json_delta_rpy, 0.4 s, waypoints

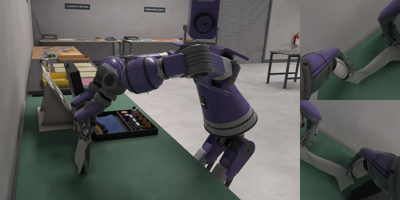R 629 37 132, 0 0 -100, 100 -7 0, 0, tips 15 37 125, 24 50 125, 4 48 125, -10 43 56. L 639 202 134, 0 -1 -100, -100 7 0, 0, tips 15 -39 123, 24 -50 125, 5 -49 124, -10 -43 56. Base. Camera 775 1207 556, -34 -90 -27, -94 34 3

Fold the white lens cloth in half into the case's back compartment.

{"right": {"position": {"x": -25.6, "y": -0.5, "z": 29.5}, "rotation": {"roll": -0.2, "pitch": 0.0, "yaw": 0.8}, "thumb": {"thumb_x": 1.2, "thumb_y": 17.9, "thumb_z": -6.4}, "index": {"index_x": -2.1, "index_y": -6.7, "index_z": -2.9}, "middle": {"middle_x": 0.9, "middle_y": -7.6, "middle_z": -4.2}, "ring": {"ring_x": 0.0, "ring_y": -0.2, "ring_z": 0.3}}, "left": {"position": {"x": -29.3, "y": 0.2, "z": 28.0}, "rotation": {"roll": 0.1, "pitch": 0.1, "yaw": 0.8}, "thumb": {"thumb_x": 1.1, "thumb_y": -10.7, "thumb_z": -4.1}, "index": {"index_x": -2.6, "index_y": 5.8, "index_z": -2.0}, "middle": {"middle_x": -0.3, "middle_y": 5.8, "middle_z": -3.1}, "ring": {"ring_x": 0.0, "ring_y": 0.0, "ring_z": -0.1}}}
